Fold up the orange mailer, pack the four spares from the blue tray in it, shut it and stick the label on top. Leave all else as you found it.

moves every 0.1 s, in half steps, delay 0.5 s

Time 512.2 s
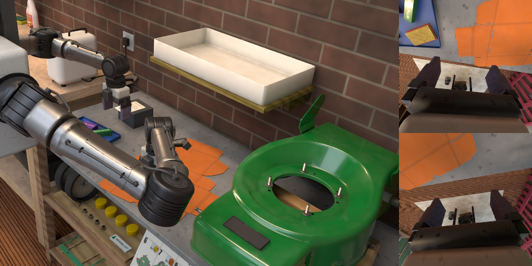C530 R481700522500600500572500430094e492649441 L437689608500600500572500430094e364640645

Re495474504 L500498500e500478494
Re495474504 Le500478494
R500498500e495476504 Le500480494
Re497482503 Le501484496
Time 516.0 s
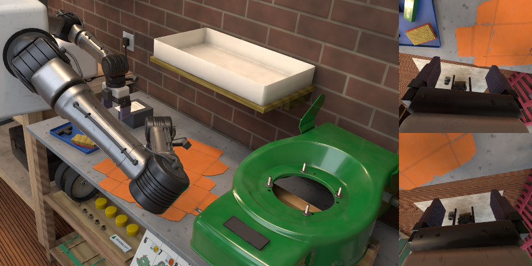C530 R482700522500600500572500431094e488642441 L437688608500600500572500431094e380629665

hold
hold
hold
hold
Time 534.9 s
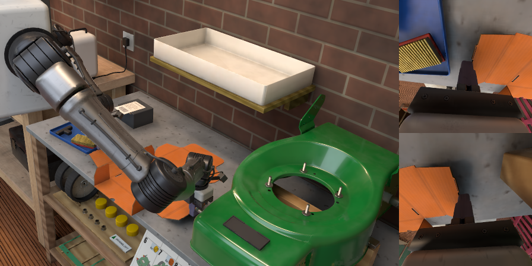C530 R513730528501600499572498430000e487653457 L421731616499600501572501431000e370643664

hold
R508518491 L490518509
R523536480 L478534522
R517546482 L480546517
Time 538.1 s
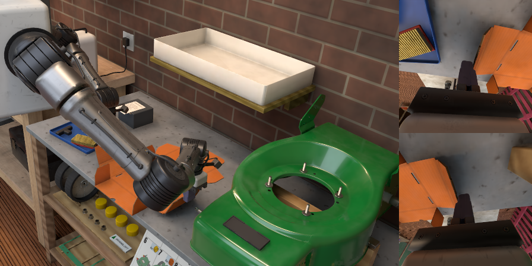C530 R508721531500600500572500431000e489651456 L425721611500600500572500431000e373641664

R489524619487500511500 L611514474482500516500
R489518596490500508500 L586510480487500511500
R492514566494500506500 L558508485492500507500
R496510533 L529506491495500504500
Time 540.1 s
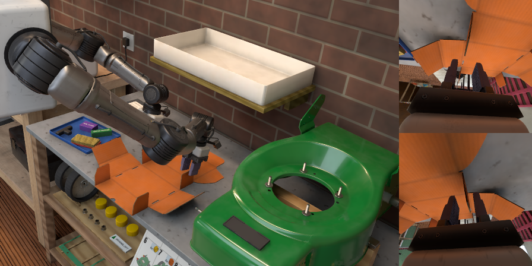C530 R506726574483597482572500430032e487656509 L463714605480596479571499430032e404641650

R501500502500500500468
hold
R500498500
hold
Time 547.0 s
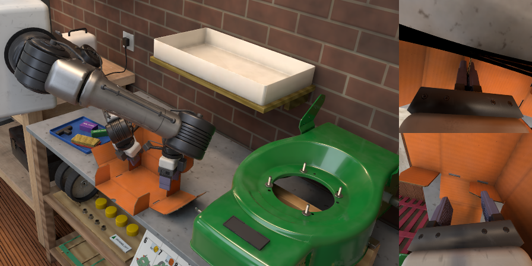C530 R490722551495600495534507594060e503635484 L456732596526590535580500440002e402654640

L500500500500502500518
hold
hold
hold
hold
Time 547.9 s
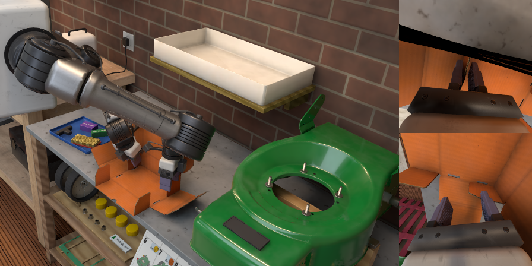C530 R490723551495600496534505594060e503636484 L456732596527590535580500439019e402654640

L498502501e443556481
Le443554474
Le443554468
Le446552463
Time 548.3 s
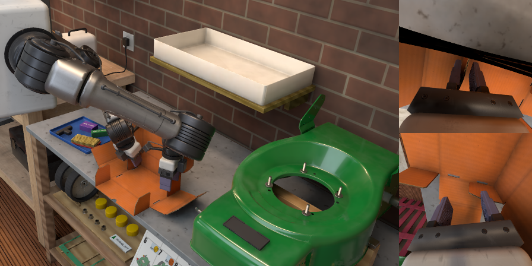C530 R490723552495600496534505594060e503636483 L456732596527590535579500439020e402654640

Le448548458
Le451546453
Le453544446
Le455540441
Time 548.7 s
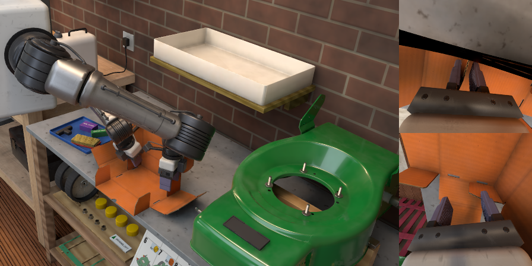C530 R490723552495600496534505594060e503636483 L456732596526590535579500439020e390666636

L500498500e460536437
Le463534432
Le466532427
Le471526423
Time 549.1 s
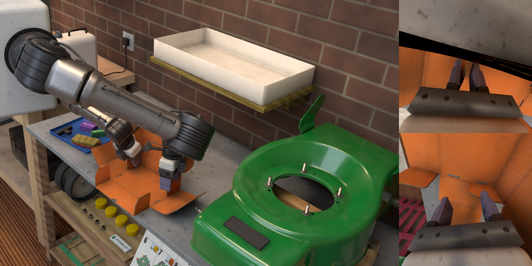C530 R490723552495600496534505594060e503636483 L456732596526590535579500439020e378677627

Le474522420
Le479518416
Le484514413
L495490497502498499512e487508422
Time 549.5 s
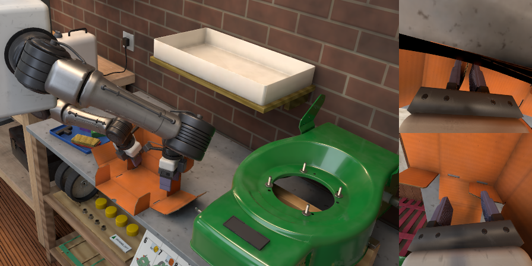C530 R490723552495600496534505594060e503636483 L456732596526590534579500439020e367687610

L487466487e486504452
L474446473505500496500
L453438452517502486500
L430442434528504476500
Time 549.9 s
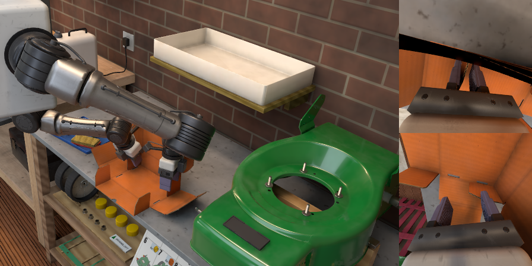C530 R490723552495600496534505594060e503636483 L456732596527590534579500439020e363690596

L418454422536506467500
L418474424541506464500e394488486
L428502433543506463500e415486498
L441528443544508462500e440488503
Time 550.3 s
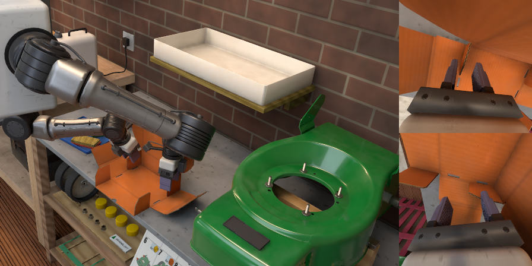C530 R490723552495600496534505594060e503636484 L450722590531587540579500439032e355691583

L452554449543508463500e467492502
L461562458537508467500e494498502
L471550469527506474500
L482532483518504484500
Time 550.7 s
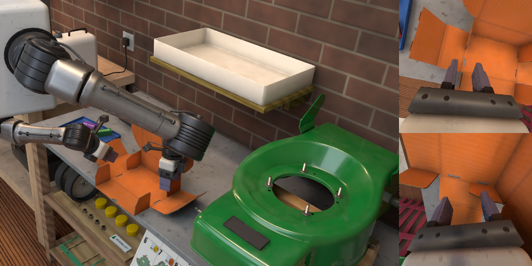C530 R490723551495600496534505594060e503636484 L435715576549565557577498436032e338690579

L491516492510502491500
L497506499
hold
L500500500
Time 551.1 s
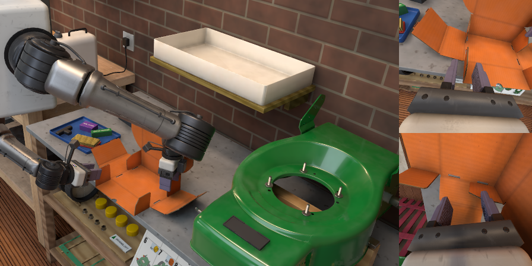C530 R490723551495600496534505594060e503636484 L424727565566528569573498431032e331689579

hold
hold
L517504513500498500500
L532510527
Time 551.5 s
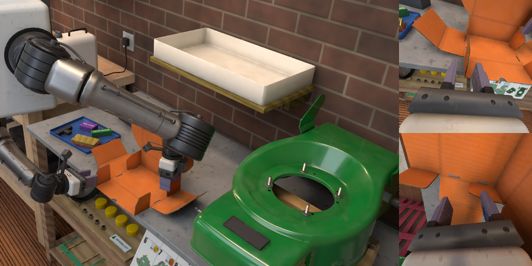C530 R490723551495600496534505594060e503636484 L423730564568522570572498431032e332689578

L540512533500498500500
L535512531501496502500
L520506517
L506502504
L498500501
L498500501500500500468
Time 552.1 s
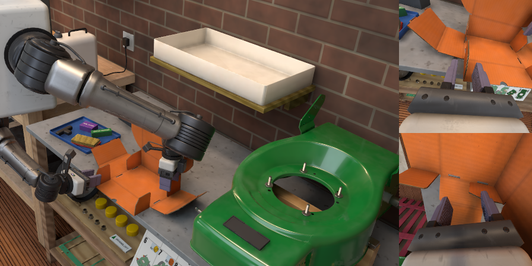C530 R490723552495600496534505594060e503636484 L427731567567522570572498431032e334689579

hold
hold
hold
hold
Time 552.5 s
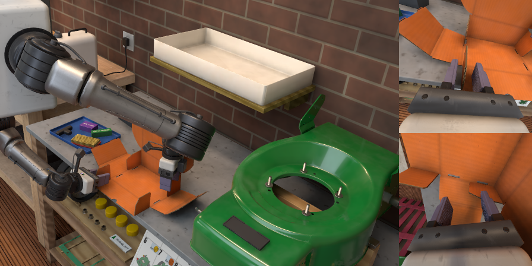C530 R490723552495600496534505594060e503636484 L432732571566523572574499432032e338690579

hold
hold
hold
hold
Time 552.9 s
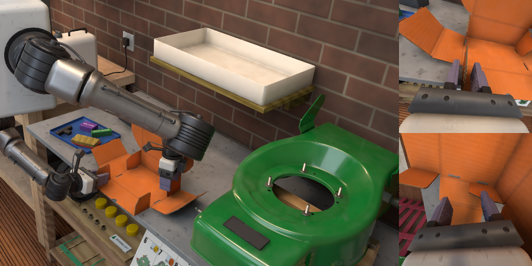C530 R490723552495600496534505594060e503636484 L432732571566523572574499432021e338690580

hold
L503496503490500508500
L506492506479500519500
L509492508475502525500
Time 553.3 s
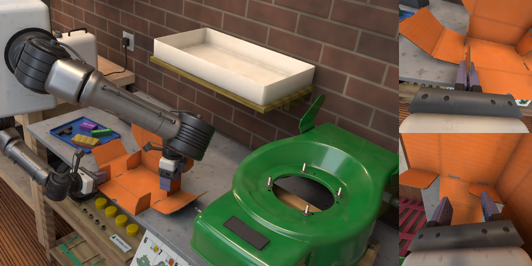C530 R490723552495600496534505594060e503636484 L432732571566523572574499433002e338690580

L509492510471500526500
L510492511466500530500e498500501
L511494513463500535500e507502502
L513496513462500538500e519504500
L513496513460500538500e530504501
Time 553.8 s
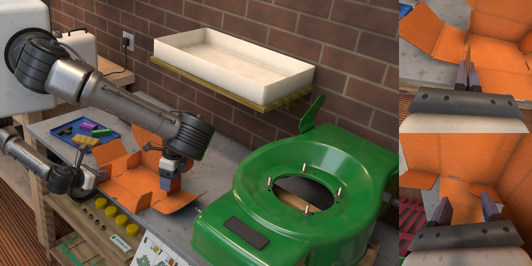C530 R490723552495600496534505594060e503636484 L432731572563536569574499433002e336690579

L513500513460500538500e539506502
L513502515458500539500
L513504515458500539500
L513506513460500538500
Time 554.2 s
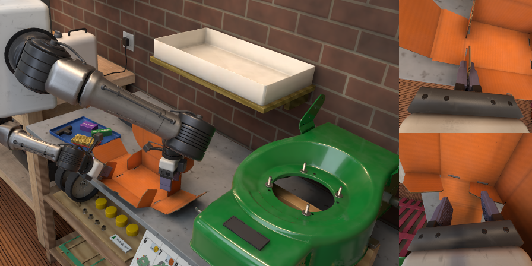C530 R490723552496600496534505594060e503636484 L435730574551566555574500432002e335690579

L510508511462500538500
L510510511461500536500
L508510510464502533500
R497508499496502501500 L507512508468502531500
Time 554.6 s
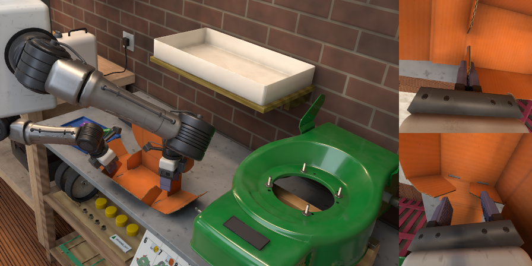C530 R490723552496600496534505594060e503636484 L438729578528591530573500432002e343691580

R498508501496514499500 L504512507471500528500
R499508504497526499500 L502510508478500522500
R496508506497536499500 L499506504487500513500
R489510506499540496500 L499504503
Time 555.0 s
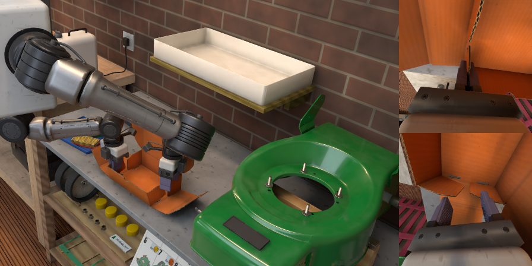C530 R490723552495600496534505594060e503636484 L441730580502600502573500431002e357691580

R487514506501538496500
R489514506501534496500e495512504
R495514504503522495500
R500514500 L496502501500500500516
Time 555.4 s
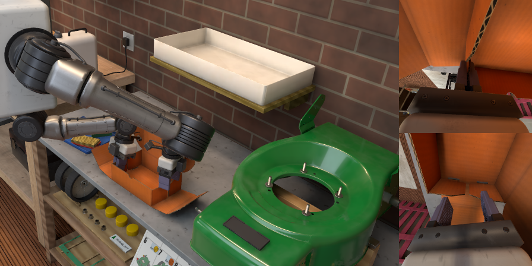C530 R490723553496600496545505589059e503636484 L442732582484597483572500431002e368690582

R499514498500504500500
R499514498500502500500
hold
hold
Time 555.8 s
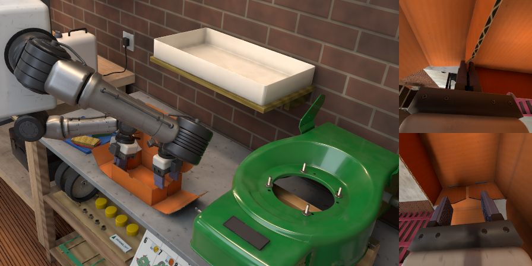C530 R488723554500600500567500575060e502639484 L442732582483597482572500431002e369690582

L500500500
L500496500500500500514
L500476500
L497454503
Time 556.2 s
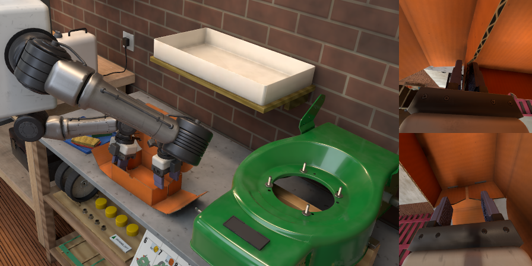C530 R488723554500600500567500574060e502639483 L442732582483597482572500431018e368690582

L486442521503500497500e489500525
L474438542506500494500e472498595
L456454565510500492500e451496621
L438478588514498491500e429492603
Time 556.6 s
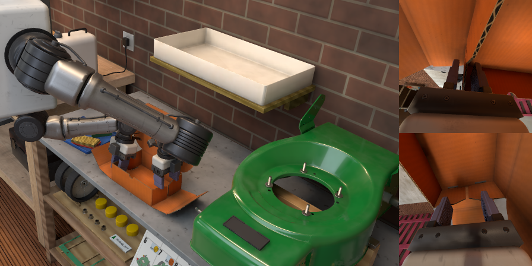C530 R488723554500600500567500574060e502639483 L442731582483597482572500431031e369690582

L432490594513498487500e415486582
L433494598513498487500
L439506591513498489500
L446522579511500490500
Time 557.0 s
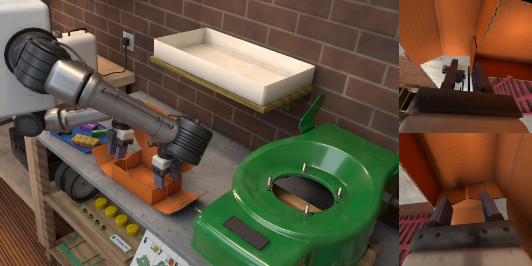C530 R488723554500600500567500574060e502639483 L437718590487598487572500431032e363690598

L464534550508500493500
L485542520
L498532501
L500516500
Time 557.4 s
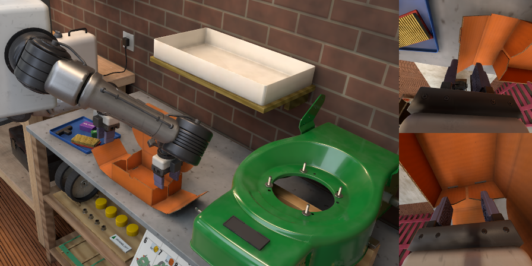C530 R488723554500600500567500574060e502639483 L425717609496600495573500432032e349687610

hold
hold
L496516499500498500500
L496526495500496500510
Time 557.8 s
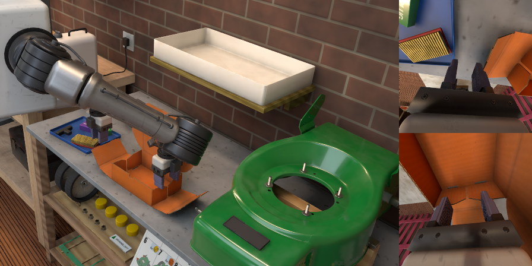C530 R488723554500600500567500574060e502639484 L419725617500600500573500432032e337685614

L506506487
L519480481500500500521
L524470477
L526470477500500500521
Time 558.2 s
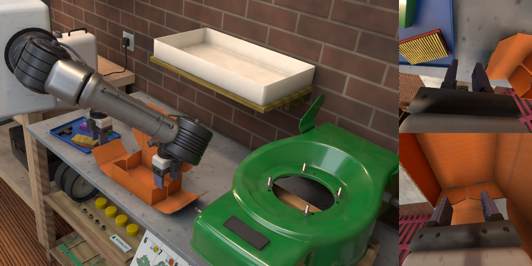C530 R488723554500600500567500574060e502639484 L419726618500600500574500432032e337685614

L529474474
L532476470500500500508
L536480467
L537484467
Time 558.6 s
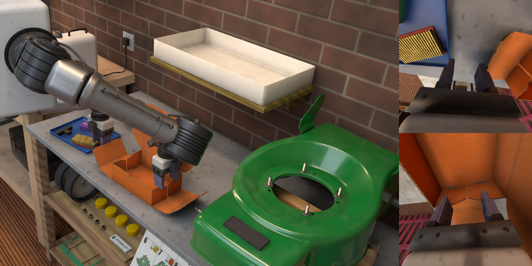C530 R488723554500600500567500574060e502639484 L421725614500600500574500433048e339686612

L540486462
L544490460499500498500
L544500460493500492500
L543508463487500485503
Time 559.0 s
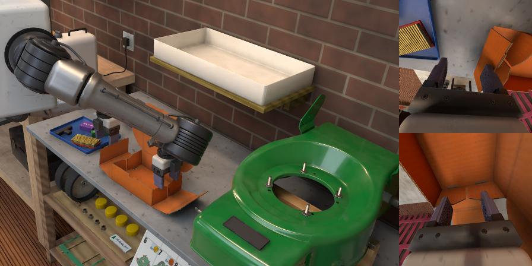C530 R488723554500600500567500574060e502639484 L429719607500600500575500433069e348688609

L534518468482500478500
L529522474479500475500
L522524478478500478500
L519520481481500479487
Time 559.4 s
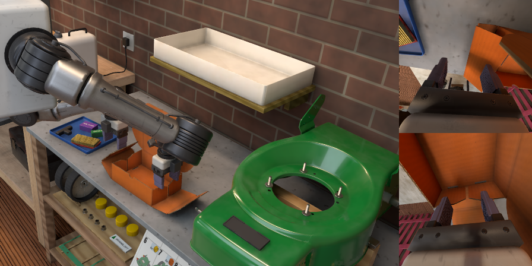C530 R488723554500600500567500574060e502639484 L437717600501600499575499433069e356689605

L516512484489500487500
L514506485497500497480
L514502485503500503500
L514504485507500508483
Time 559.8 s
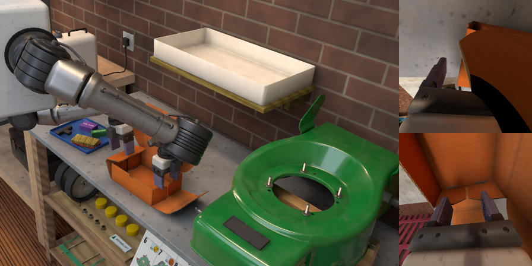C530 R488723554500600500567500574060e502639484 L445721593517597485573478435072e357690600

L512512486514500517500
L513518487520500523500
L506524492523500526500
L501530497521500525495
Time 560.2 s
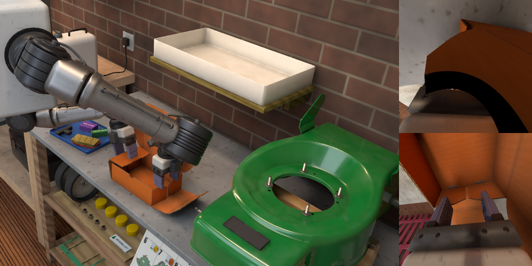C530 R488723554500600500567500574060e502639483 L449723590524595478571468437062e356690597

L498538501514500517500
L496542501509500510496
L494538502e504498507
L496530501501500502490e500500506
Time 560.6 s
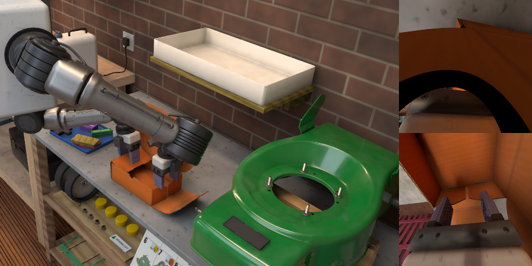C530 R488723554500600500567500574060e502639483 L452725587511599490574485434050e364690595

L493516504
L494508502499500498486
L491508505
L493508504499500498490
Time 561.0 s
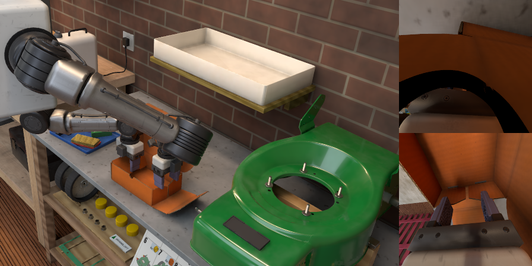C530 R488723554500600500567500574060e502639484 L452733587500600500575500434041e370689594

L491506505500500500490
L491506505500500500491
hold
L494504502
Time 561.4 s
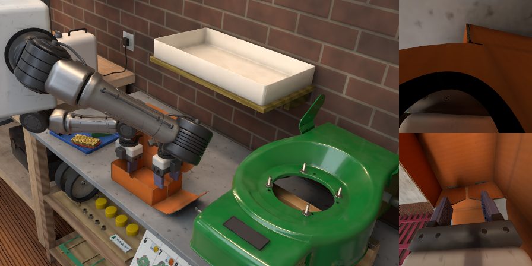C530 R488723554500600500567500574060e502639484 L451735588500600500575500433023e369689596

hold
L494504502500500500497
hold
hold
